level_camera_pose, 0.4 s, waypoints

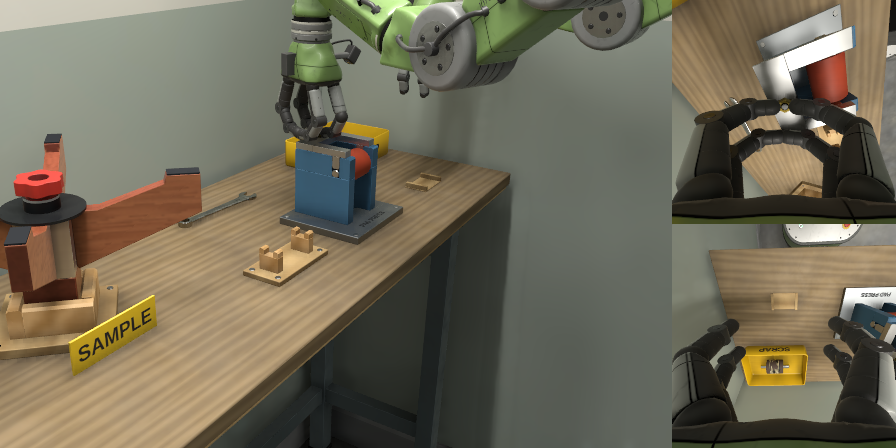R 166 260 1236, 0 100 0, -51 0 -86, 99, tips 19 -58 146, 18 58 147, -18 57 147, -18 -57 147. L -30 321 1077, 0 100 0, 61 0 -79, 8, tips 20 12 130, 18 -12 130, -18 -6 129, -18 4 129. Base. Camera 447, 1 39 92, 100 -3 0
R542565559500600500449500414099t500500500i500500500m500500500r500500500 L492580519500600500561500421008t500500500i500500500m500500500r500500500 B500500500

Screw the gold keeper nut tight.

Rt500499500 L492580523500600500474500404000t498480486i500529476m500527476r500473476
